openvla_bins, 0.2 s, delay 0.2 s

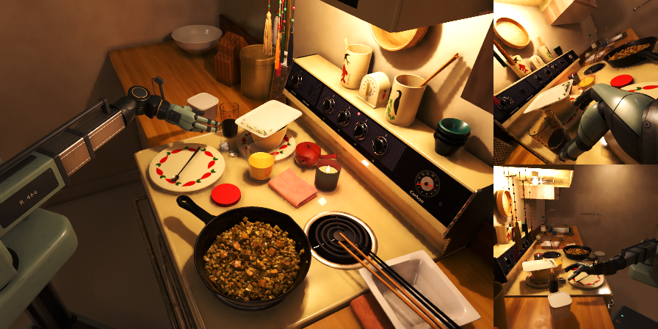R -127 -150 1219, 72 3 69, 58 52 -63, 85, tips 15 -3 125, 24 97 125, 6 97 125, -10 40 66. Camera 1676, 0 -77 -64

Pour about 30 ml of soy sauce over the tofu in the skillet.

140 127 139 128 128 128 226 128 128 128 128 128 128 128 128 128 128 128 128
